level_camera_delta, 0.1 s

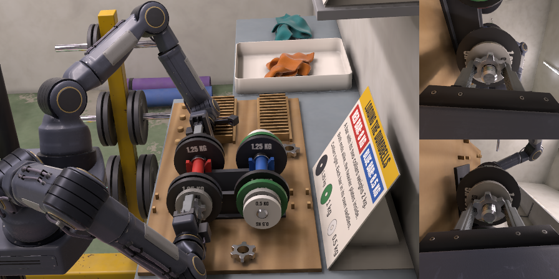R -105 920 1307, 6 0 100, -17 -98 1, 52. L -91 920 1586, -5 0 -100, -17 -98 1, 52. Base. Camera 1853, -4 49 87, 100 7 0

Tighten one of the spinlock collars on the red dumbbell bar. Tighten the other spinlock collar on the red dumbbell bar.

R500500500501500500515 L500500500500500500515 B500500500
